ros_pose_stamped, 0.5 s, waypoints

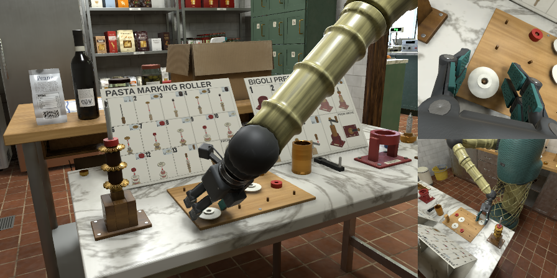R 643 260 31, 64 30 -71, 43 -90 1, 65. Camera -57 331 373, 96 -11 -27, -13 -99 -4
pose: {position: {x: 0.6426, y: 0.2596, z: 0.0310}, orientation: {x: -0.901, y: -0.204, z: -0.375, w: 0.081}}
gripper: {position: 0.0647}

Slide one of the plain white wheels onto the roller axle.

pose: {position: {x: 0.6426, y: 0.2596, z: 0.0296}, orientation: {x: -0.900, y: -0.204, z: -0.375, w: 0.082}}
gripper: {position: 0.0447}
